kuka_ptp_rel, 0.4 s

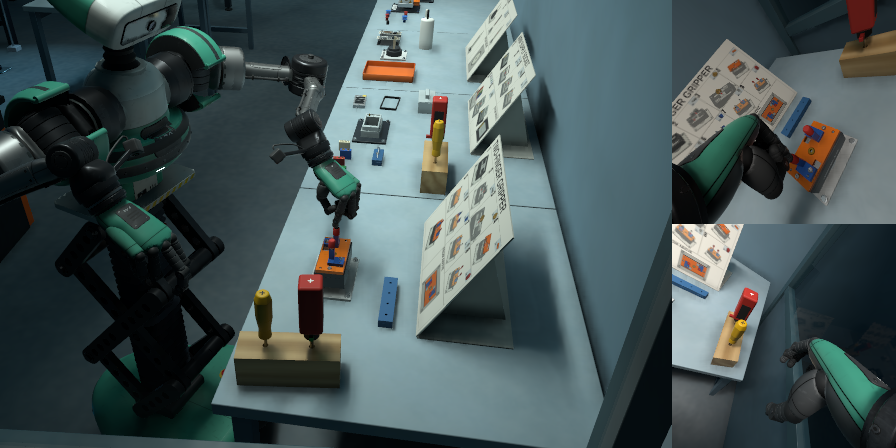R joints 137 101 -110 127 -99 80 -153, 397 -376 276, 0 0 -100, 100 1 0, 65, tips 15 6 124, 23 87 126, 6 87 125, -10 40 66, -21 39 59. L joints 79 48 -81 117 48 -71 60, 487 80 133, 1 -1 -100, -97 24 -2, 0, tips 21 -44 80, 18 -44 123, 6 -44 74, -10 -40 66, -22 -39 60. Torso joints 297. Base. Camera 975 -944 883, -36 75 -55, 90 43 0

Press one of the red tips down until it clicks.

L: PTP_REL {A1 -0.13, A2 0.32, A3 0.02, A4 0.41, A5 -0.10, A6 -0.01, A7 0.09}
L: SET_index({index_x 0.1, index_y -2.4, index_z -0.2})
